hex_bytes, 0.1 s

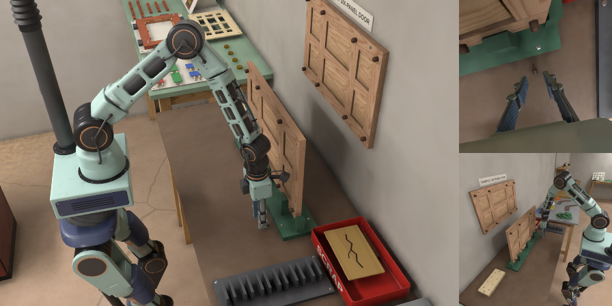R 44 1120 1093, 4 100 2, 27 1 -96, 40. Base. Camera 1953, -3 62 79, 100 5 0

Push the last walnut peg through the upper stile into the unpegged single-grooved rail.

800800800800800800B69800800800
